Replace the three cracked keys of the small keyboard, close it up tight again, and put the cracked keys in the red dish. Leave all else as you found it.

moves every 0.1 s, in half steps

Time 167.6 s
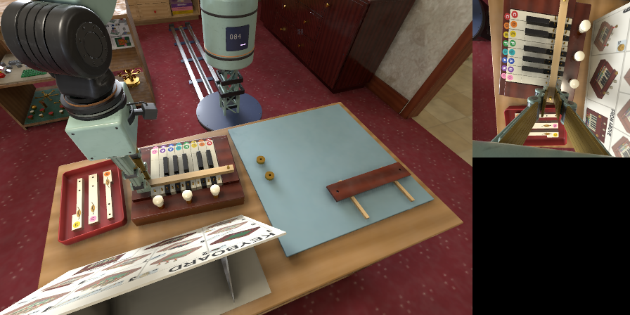C551 R445614327500600500524500403017e467471427

R500510500
R500510500
R500506502
hold
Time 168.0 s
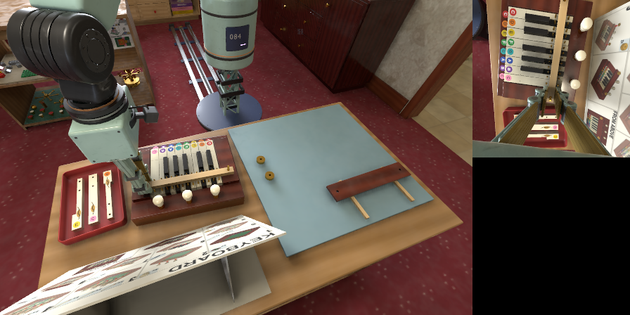C551 R445617327500600500524500403017e466472427

R500500500
R500500500500500500500
R500500500500500500512
hold
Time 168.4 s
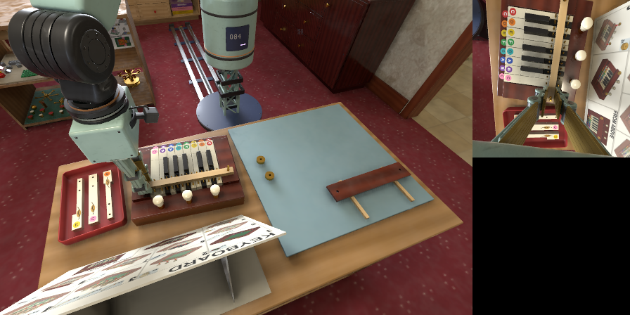C551 R445617327500600500523500403018e466472427

hold
hold
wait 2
R500486500
R500472500
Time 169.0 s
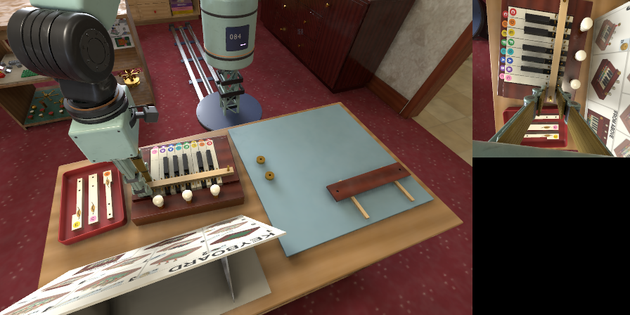C551 R445616327500600500523500403029e466471427

R502460500
R508458502
R538458503
R577458507500500500536
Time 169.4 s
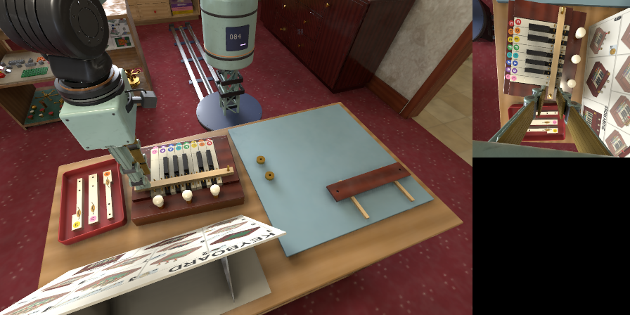C551 R446608328500600499523499403029e468465429

R611472509502498500500
R625488513502496500500
R631498512
R632500515
